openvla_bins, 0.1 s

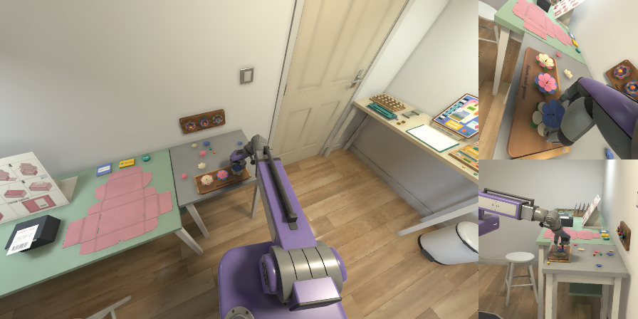R -15 44 941, 0 64 77, -99 -12 10, 28, tips 15 13 122, 15 76 123, 6 35 84, -9 31 77, -18 32 69. Base. Camera 816, 0 -64 -77

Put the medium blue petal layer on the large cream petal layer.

128 129 130 128 128 128 72 128 128 128 128 128 128 128 128 128 128 128 128 128 128 128 128 128 128
